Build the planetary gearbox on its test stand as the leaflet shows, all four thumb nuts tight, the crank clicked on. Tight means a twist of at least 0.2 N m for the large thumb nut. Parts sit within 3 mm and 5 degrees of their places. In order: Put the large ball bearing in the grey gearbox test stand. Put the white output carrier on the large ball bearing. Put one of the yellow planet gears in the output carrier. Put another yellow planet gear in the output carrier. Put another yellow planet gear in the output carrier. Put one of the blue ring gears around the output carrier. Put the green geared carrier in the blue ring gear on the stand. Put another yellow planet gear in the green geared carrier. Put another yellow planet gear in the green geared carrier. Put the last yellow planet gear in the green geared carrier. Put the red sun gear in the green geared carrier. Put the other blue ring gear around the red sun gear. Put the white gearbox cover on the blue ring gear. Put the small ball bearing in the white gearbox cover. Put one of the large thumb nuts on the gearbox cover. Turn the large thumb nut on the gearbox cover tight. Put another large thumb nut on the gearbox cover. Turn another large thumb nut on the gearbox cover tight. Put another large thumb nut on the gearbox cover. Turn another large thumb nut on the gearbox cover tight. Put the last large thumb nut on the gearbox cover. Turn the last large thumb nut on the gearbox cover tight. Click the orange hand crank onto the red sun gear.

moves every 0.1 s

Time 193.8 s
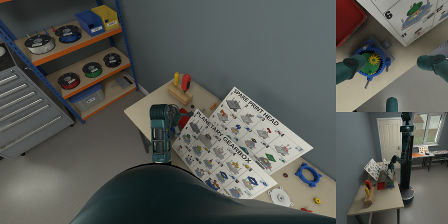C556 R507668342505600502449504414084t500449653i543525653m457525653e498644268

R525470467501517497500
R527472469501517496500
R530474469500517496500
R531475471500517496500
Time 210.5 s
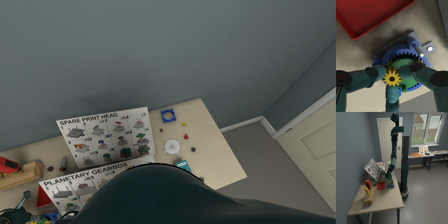C556 R363692243500600500575500433021t500481652i516509651m484509652e441624238

hold
hold
R500501500
R501502500
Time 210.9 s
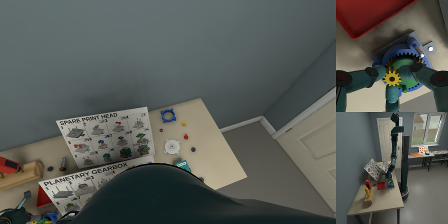C556 R363692243499600500575500433021t500481652i516509651m484509652e442624238

R501502500
R500502500
R500502500
R500502500
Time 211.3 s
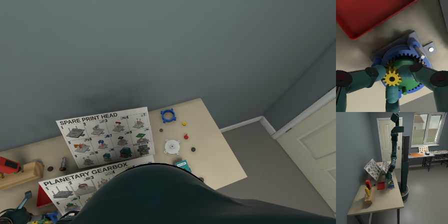C556 R363693243499600500575500433021t500481652i516509651m484509652e441624238

R500502500
hold
hold
hold
R500501500
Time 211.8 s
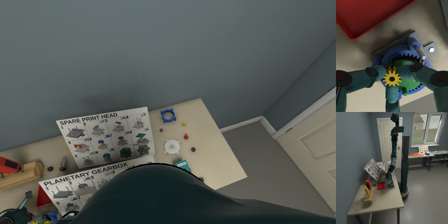C556 R363694243499600500575500433021t500481652i516509651m484509652e441624238

R500503500
R500504500
R501504500
R501503500
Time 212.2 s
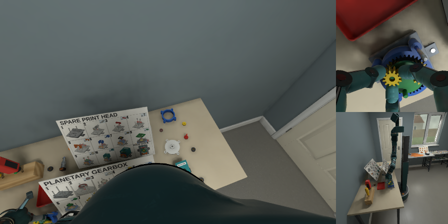C556 R363695243499600500575500433021t500481652i516509651m484509652e441624238

R501503500
hold
hold
hold
Rt500505497i494496497m507495496
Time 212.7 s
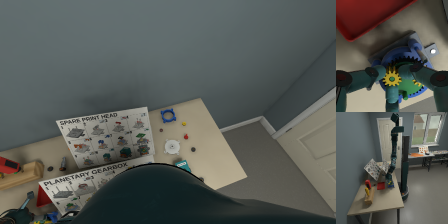C556 R363696243499600500575500433021t500481652i516509651m484509652e441624238

R500500500t500501500i499500500m501500500
Rt500499500i501500500m499500500
Rt500498500i501501500m499501500
Rt500498500i502501500m499501500
Rt500497500i502501500m498501500
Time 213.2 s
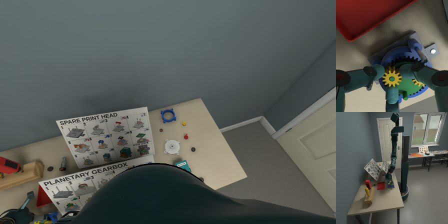C556 R363696243499600500575500433025t500479652i518510652m482510652e441624238

Rt500498500i502501500
Rm497501500
Rt500499500i501501500
Rt500499500i501501500
R500496500
R500488500t500499500
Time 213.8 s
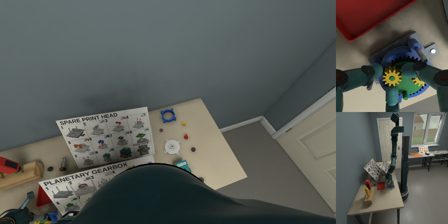C556 R363696243499600500575501433031t500476652i521512652m479512652e441624238

R500480500
R500472500
R501475500
R501487500
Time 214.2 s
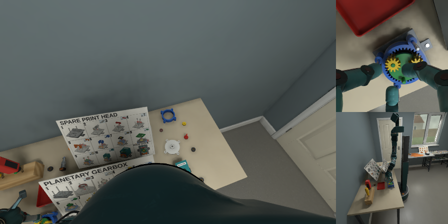C556 R363686243499600500575501433032t500475652i521512652m479512652e443625238

Rm499500500
hold
hold
R498496506500501500500
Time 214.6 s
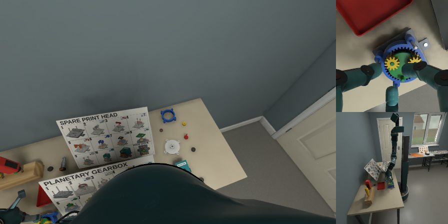C556 R363685243499600500575500433032t500475652i521512652m479512652e443625238

R497492514501502500500
R495486523501504500500
R494483530501505499500
R495478539501506499500
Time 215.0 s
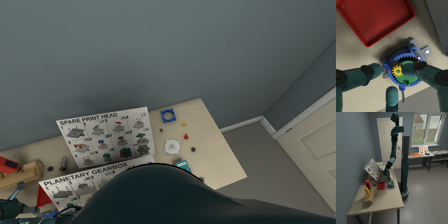C556 R362681250499600501572501430032t500475652i521512652m478512652e440623242

R497476546502508498500
R498473549502508499500
R501473548502508499500
R507475548502508498500
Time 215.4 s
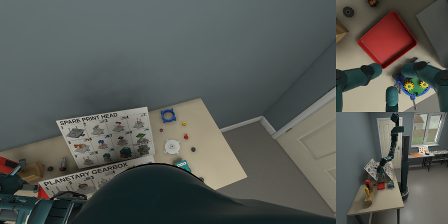C556 R360671269501600503564501423032t500475652i521512652m478512652e436619250

R514476548502509498500
R522478545501509499500
R529478542502510499500
R534479539502510499500
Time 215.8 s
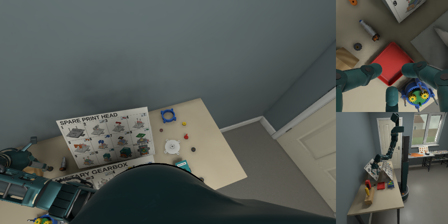C556 R369660290504600505552502415032t500475652i521512652m478512652e438619258

R536480537502510499500
R538482536502510499500
R540483535502509499500
R541483534501509499500
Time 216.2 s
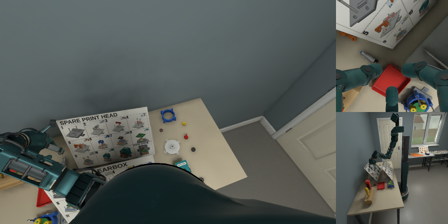C556 R384652306505600507539505408032t500475652i521512652m478512652e444624265

R542484534501509499500
R543485533501509499500
R544486532501509499500
R543486532501509499500
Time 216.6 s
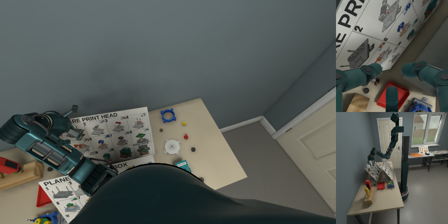C556 R403645320506600507527505404032t500475652i521512652m478512652e451626272

R543485533501509499500
R543486532501508500500
R544488532501508500500
R545491532501509499500
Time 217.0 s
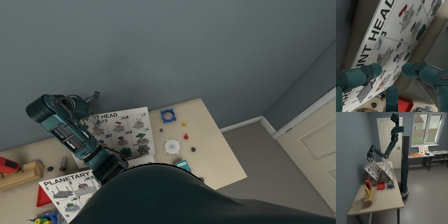C556 R421639334507599508515507401032t500475652i521512652m478512652e457627280

R542493531500509499500
R526496520
hold
R500500500
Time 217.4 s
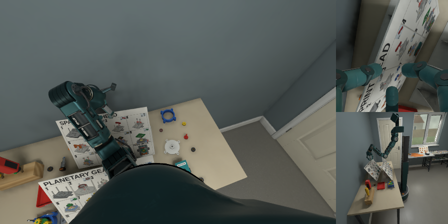C556 R432638342508599507507506400032t500475652i521512652m478512652e461626285

hold
hold
hold
R519496514501504500500
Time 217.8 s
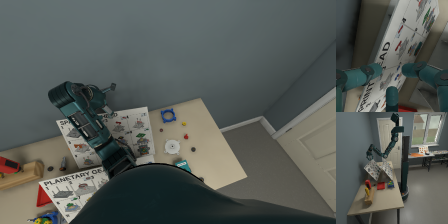C556 R432638342508599507507507400032t500475652i521512652m478512652e462627285

R537492527501508501500
R546492533501511502500
R547494533501511502500
R547498531501511501500
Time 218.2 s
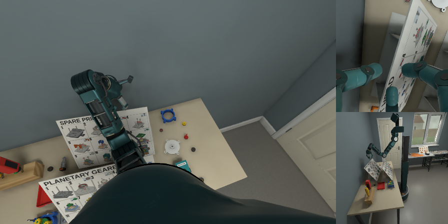C556 R449635354507599507493508401032t500475652i521512652m478512652e469625293

R548502529501511500500
R547508527500511500500
R547512525499511500500
R547518523499512500500
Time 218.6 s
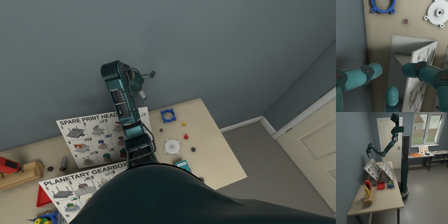C556 R467637365507600506479507402032t500475652i521512652m478512652e479624299

R547522520499513500500
R546527516499513500500
R545531513499513501500
R543534509500513501500
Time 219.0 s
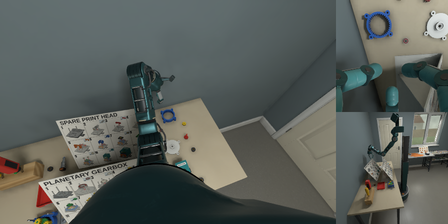C556 R488649374507600502459505409032t500475652i521512652m478512652e488625301

R542536507500513501500
R541537504500514501500
R541538503500514501500
R539540500500514501500
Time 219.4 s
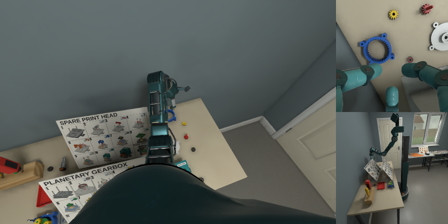C556 R506664376505600499442503419032t500475652i521512652m478512652e496627299

R538541498500514501500
R535543497501514501500
R532544496501513502500
R527545495501512503500
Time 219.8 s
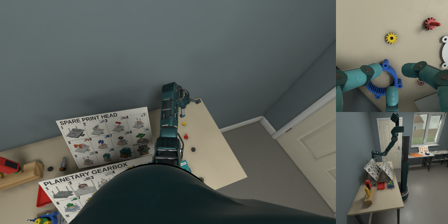C556 R521683375503600498427501432033t500475652i521512652m478512652e503628298

R521543495502511502500
R512535496502507501500
R505525498
R501512500
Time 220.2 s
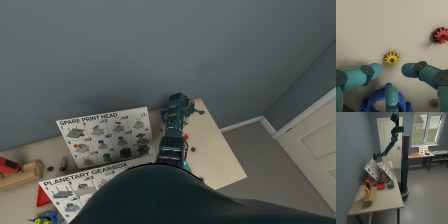C556 R527697373500600500420500440033t500475652i521512652m478512652e505628298

hold
R499500500
hold
hold
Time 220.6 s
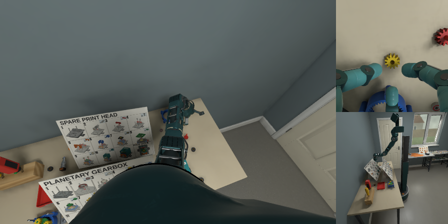C556 R527699373500600500420500440033t500475652i521512652m478512652e505628298

hold
R502509499
R503518498
R503521498
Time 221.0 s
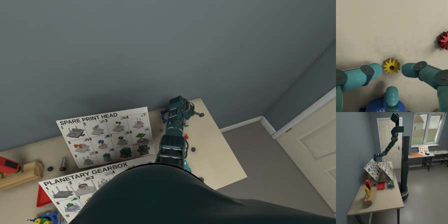C556 R528703373500600500420500440033t500475652i521512652m478512652e506627299

R502519499
R501515499
R500509500
R500505500
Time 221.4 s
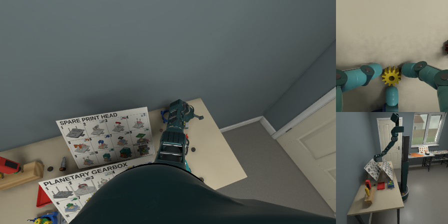C556 R528709373500600500420500440033t500475652i521512652m478512652e506625302

hold
hold
Rt500502500i499499500m502499500
Rt500504500i497498500m504498500
hold
